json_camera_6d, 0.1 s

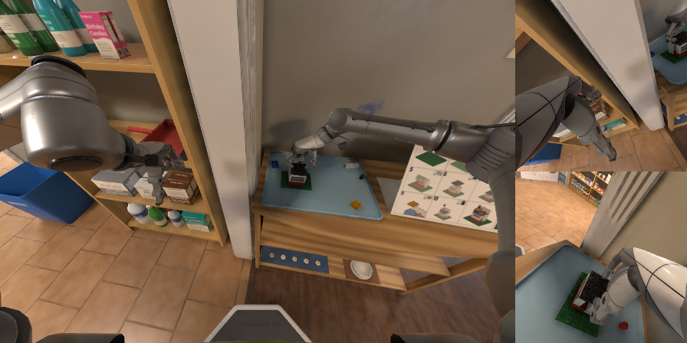R 166 -14 692, -4 76 65, -99 -13 10, 28, tips 15 20 122, 17 81 123, 7 48 68, -11 46 60. L -225 24 445, 0 70 71, 0 71 -70, 104, tips 9 10 133, 25 -112 135, 6 -113 135, -11 -113 131. Base. Camera 564, 0 -70 -71
{"right": {"position": [0.166, -0.014, 0.692], "rotation": [-0.157, 0.638, -0.754, -0.987, -0.129, 0.097], "gripper": 0.028, "thumb": [0.015, 0.020, 0.122], "index": [0.017, 0.081, 0.123], "middle": [0.007, 0.048, 0.068], "ring": [-0.011, 0.046, 0.060]}, "left": {"position": [-0.225, 0.024, 0.445], "rotation": [1.000, 0.000, 0.001, 0.001, 0.710, -0.705], "gripper": 0.104, "thumb": [0.009, 0.010, 0.133], "index": [0.025, -0.112, 0.135], "middle": [0.006, -0.113, 0.135], "ring": [-0.011, -0.113, 0.131]}, "base": [0.000, 0.000, 0.000]}

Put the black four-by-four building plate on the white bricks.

{"right": {"position": [0.166, -0.006, 0.699], "rotation": [-0.157, 0.636, -0.756, -0.987, -0.128, 0.097], "gripper": 0.014, "thumb": [0.015, 0.028, 0.120], "index": [0.018, 0.073, 0.121], "middle": [0.007, 0.048, 0.068], "ring": [-0.011, 0.045, 0.061]}, "left": {"position": [-0.225, 0.024, 0.446], "rotation": [1.000, 0.000, 0.001, 0.001, 0.709, -0.705], "gripper": 0.104, "thumb": [0.009, 0.010, 0.133], "index": [0.025, -0.112, 0.135], "middle": [0.006, -0.113, 0.135], "ring": [-0.011, -0.113, 0.131]}, "base": [0.000, 0.000, 0.000]}
